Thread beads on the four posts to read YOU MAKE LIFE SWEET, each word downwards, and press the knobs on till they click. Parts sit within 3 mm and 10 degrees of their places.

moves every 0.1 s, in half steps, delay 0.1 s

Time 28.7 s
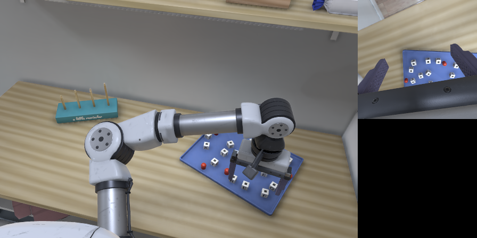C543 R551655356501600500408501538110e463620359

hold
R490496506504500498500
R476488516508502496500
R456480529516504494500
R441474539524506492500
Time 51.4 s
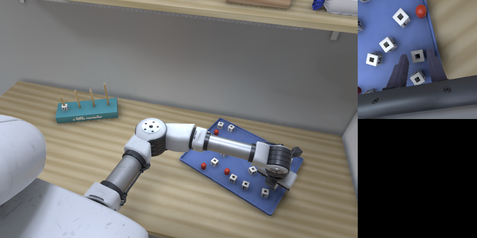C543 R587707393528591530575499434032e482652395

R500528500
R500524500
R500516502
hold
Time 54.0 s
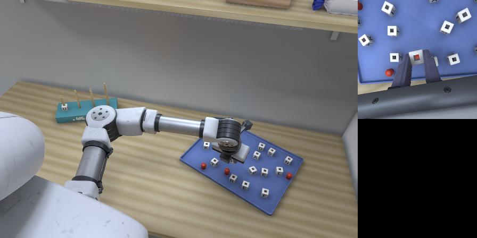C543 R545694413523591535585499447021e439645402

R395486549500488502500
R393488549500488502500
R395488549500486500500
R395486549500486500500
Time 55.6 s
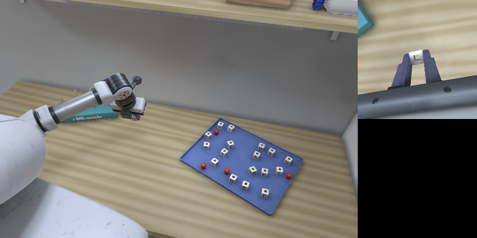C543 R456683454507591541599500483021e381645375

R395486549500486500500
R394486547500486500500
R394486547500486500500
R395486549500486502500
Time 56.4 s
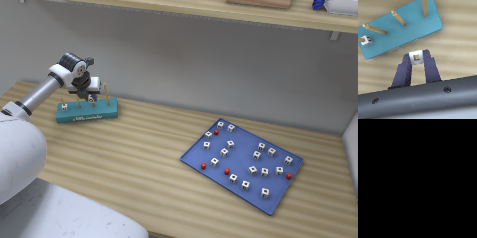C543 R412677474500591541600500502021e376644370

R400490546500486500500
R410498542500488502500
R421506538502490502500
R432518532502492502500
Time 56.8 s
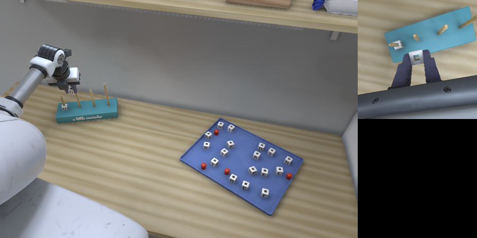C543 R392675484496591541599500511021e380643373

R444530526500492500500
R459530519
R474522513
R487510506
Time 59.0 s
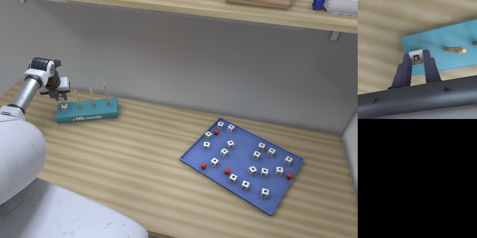C543 R380694489494591541599499516021e381652376

R500526500500500500511
hold
R500504500
hold
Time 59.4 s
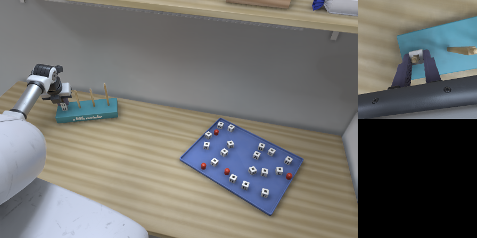C543 R380698489494591541599499516025e381654375

hold
hold
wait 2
R500476500e500498502
R500452500e502486502
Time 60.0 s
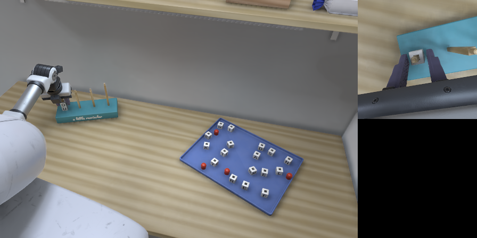C543 R380697489494591541599499516032e381653376

R502426500e507466503
R508418497
R525430490
R545448480500504500500
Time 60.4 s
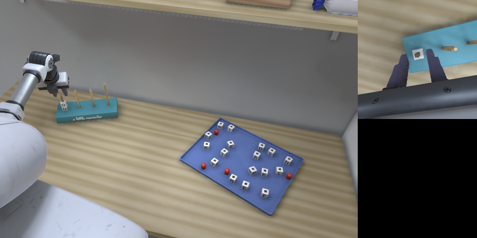C543 R382681489494591541599499516032e382646376

R571474467500510500500
R593492462500516500500
R604508456500518500500
R608516453500518500500
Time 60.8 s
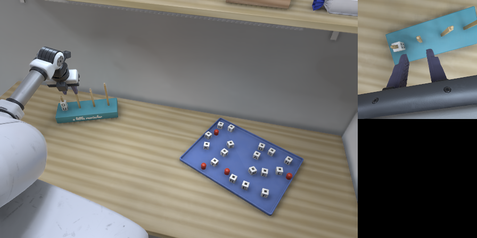C543 R400678481498591542600500506032e377645371

R606520453500518500500
R606522455498520500500
R606524455498520498500
R606522455500520498500
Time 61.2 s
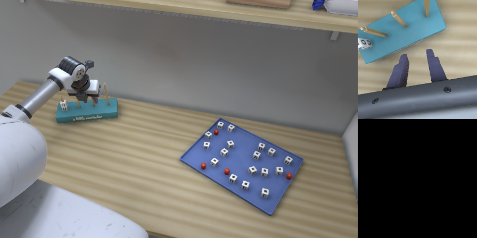C543 R422683471503591541600500492032e376647370

R606522453500518498500e506518509
R606520453500518500500e511516514
R606520455500518500500
R606522455498520500500
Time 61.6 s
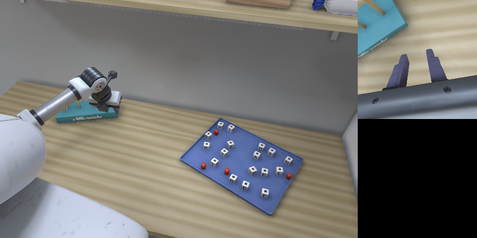C543 R444687461508591541598500480032e378650372

R606522455498520498500
R606522453500518498500
R606520453500518500500
R606520455500520500500
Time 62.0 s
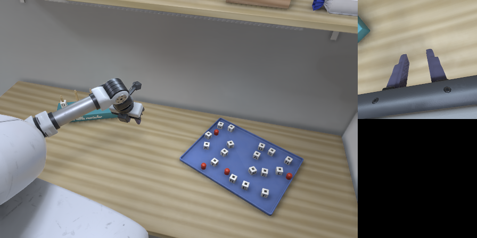C543 R466691451514591539594500467032e384651378

R606520455500520500500
R606522453500518500500
R606520453500518500500
R606520455500518498500
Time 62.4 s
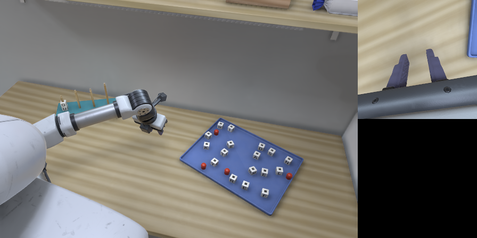C543 R488696442519591537589500454032e394652386

R606520455500518498500
R606520453500520500500
R606520453500520500500e574512538
R604522456500518500500
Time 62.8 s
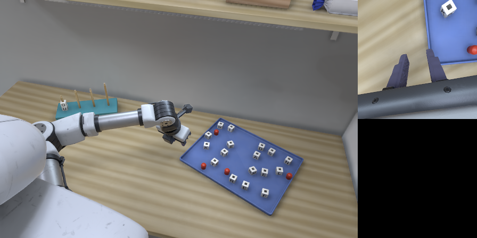C543 R510700432524591534582500442032e408653394

R602522456500518500500
R598518457500518500500
R585514463500514498500
R570512470500512498500
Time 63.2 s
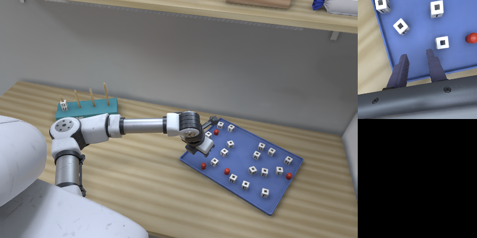C543 R530704423528591530574500433032e424655400

R549510479
R532506486
R517502493
R506500497
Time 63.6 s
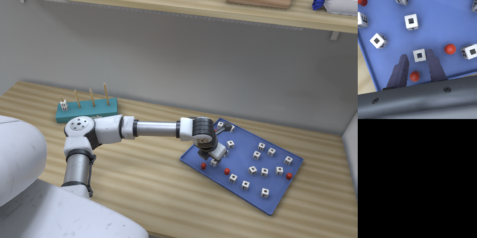C543 R538705420529591529572499431032e430656401

hold
hold
R500510500
R500518500
R498526500
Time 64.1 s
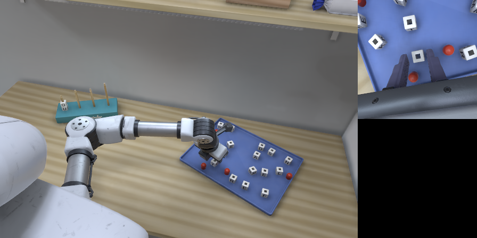C543 R538707420529591529572499431032e430657401

R498528500
R500524498
R500516500
R500508500
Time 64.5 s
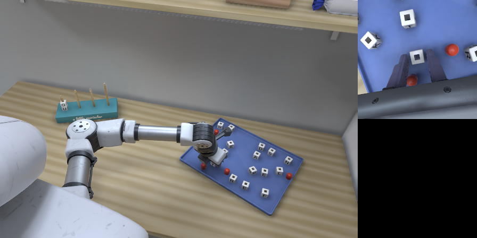C543 R538711420529591529572499431032e430659401

hold
hold
R500500500500502500468
hold
hold
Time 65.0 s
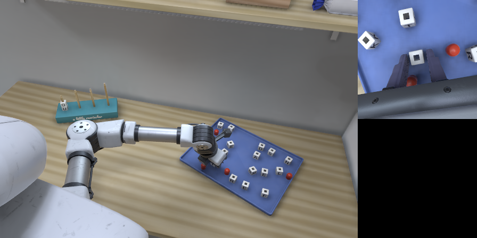C543 R538712420529591529572499430032e430659401

hold
hold
hold
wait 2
R500478500
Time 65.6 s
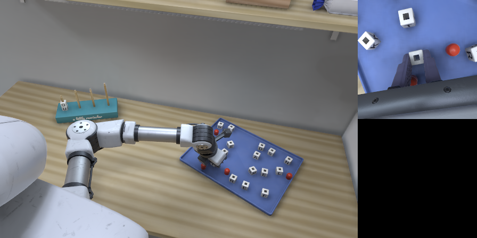C543 R538712420529591529572499430021e430659401

R498456500
R489440504
R473442511500498500500
R445450524500492500500
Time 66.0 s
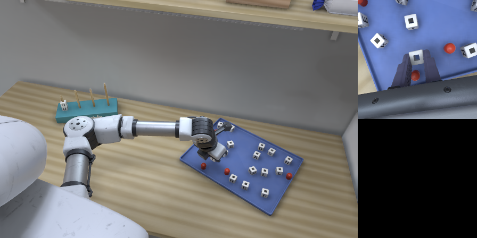C543 R535702421529591530572499431021e428654401

R421460536500488500500
R404470543500484500500
R396478544500482500500
R396480546500482500500e422502469
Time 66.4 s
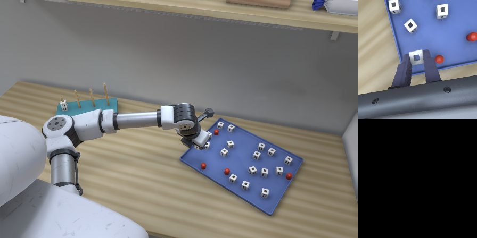C543 R517695429526591533579499438021e412651396

R396482546498482502500
R396484546498482502500
R396484544500482500500
R396482544500482500500
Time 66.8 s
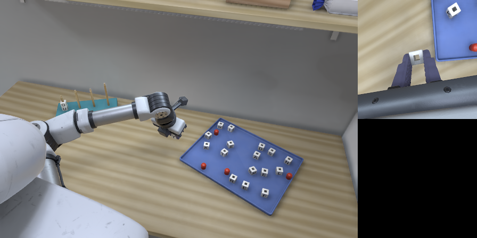C543 R495691439522591535586499449021e398651389

R396482544500482500500
R396482546500482502500
R396482546500482500500
R398482546500482500500
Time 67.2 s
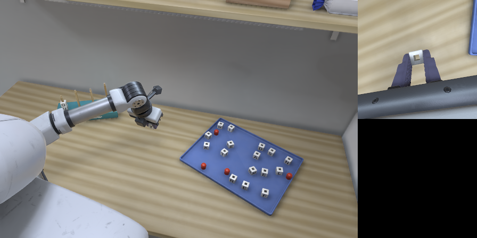C543 R473687448517591538592499461021e387650381

R396482546502480500500
R396482546502480502500
R396482544500482502500
R396482544500482500500
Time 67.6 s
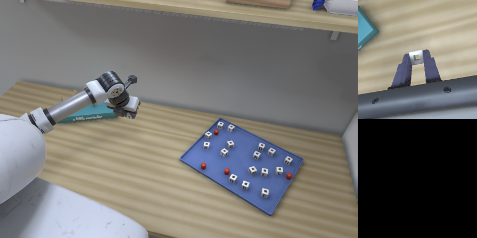C543 R452684458511591540596500473021e380648374

R396482544500482500500
R398482544500482500500e487500486
R398482544500482500500
R396484546500482500500
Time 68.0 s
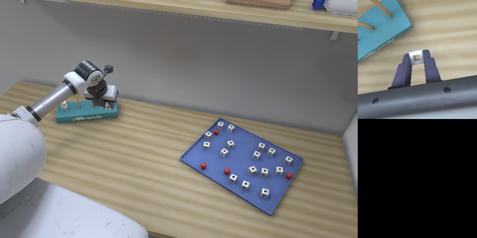C543 R430680467507591541599499486021e377648371

R396482546500482502500
R396482544502482502500
R396482544502482502500
R396484544500482500500
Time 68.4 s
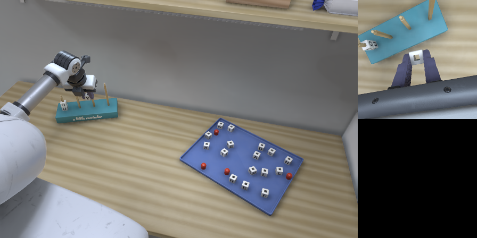C543 R409676477501591542600499499021e377645370

R402486543500482500500
R411496540500484502500
R421508534500486502500
R434524530502488502500
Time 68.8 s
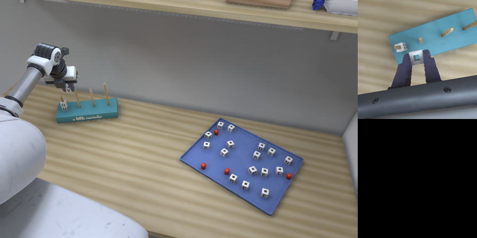C543 R389675485496591541599500510021e380644374

R448532525502490500500
R462530517500492500500
R475520510
R487512506
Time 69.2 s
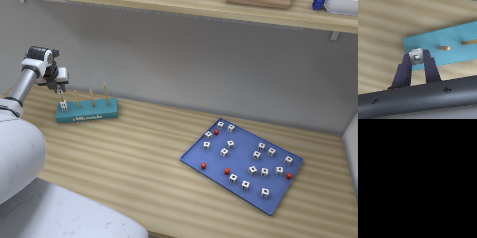C543 R381681489494591541599499516021e382646376

hold
hold
hold
hold
R500516498
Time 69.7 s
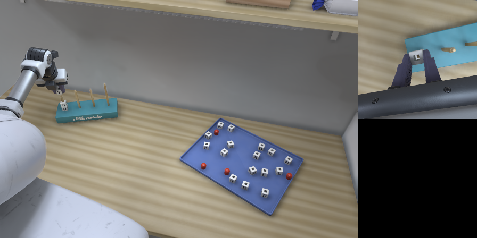C543 R380682490494591541599500516021e382646377

R500532498
R500534498
R500522500
hold
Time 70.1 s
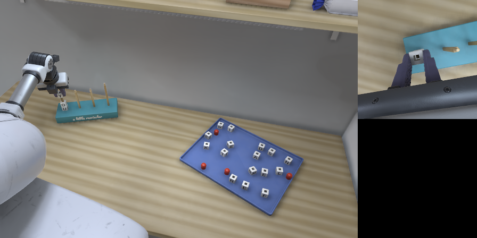C543 R380687489494591541599500516021e381649376

R502504500
hold
hold
R500510500
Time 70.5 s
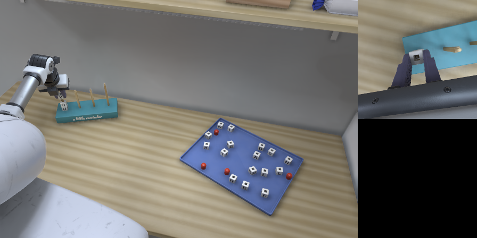C543 R380688489494591541599500516021e381649376

R500520500
R500524500
R500520500500500500511
R500512500
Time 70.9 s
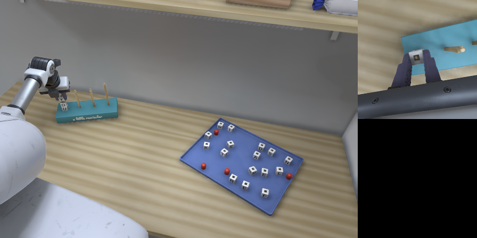C543 R380691489494591541599500516021e381651375

hold
hold
hold
hold
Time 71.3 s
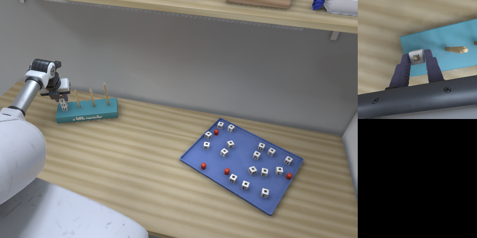C543 R380692489494591541599500516032e381652375

hold
hold
R500476500
R500454500
R508434499
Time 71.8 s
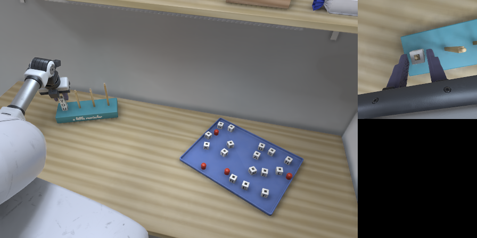C543 R380688489494591541599500516032e381649376

R520434497
R543450492500498500500
R569472486500494500500
R590492480500490500500
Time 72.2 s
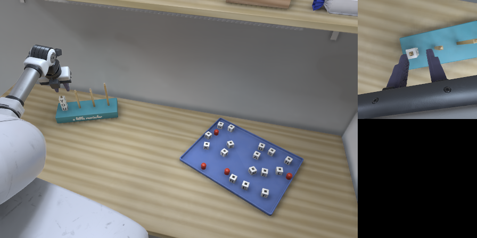C543 R389678487493591541598499518032e382644376

R604500478500488500500e502502502
R608510477500488500500
R610516477500488500500
R607520475500488500500
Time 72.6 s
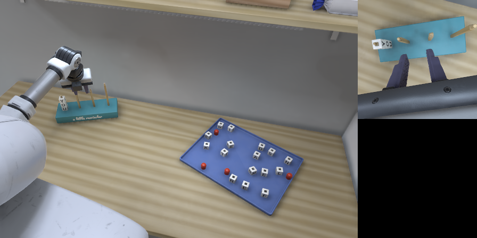C543 R411679483489591541596500526032e383644377

R610520477500488500500
R610522477498488500500
R608522477500488498500
R608522477500486498500
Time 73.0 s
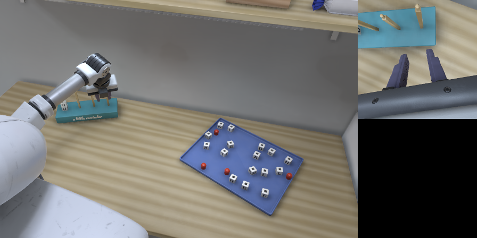C543 R433684478486591539594499535032e389644382

R608522477500486500500
R610522477500488500500
R607522475500488500500
R607522475498488500500
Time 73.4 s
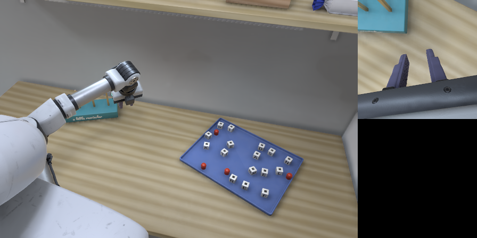C543 R456688472483591538590499543032e399645390

R608522477500488500500
R608524477500488500500e571516534
R608524477500488500500
R610524477500488500500
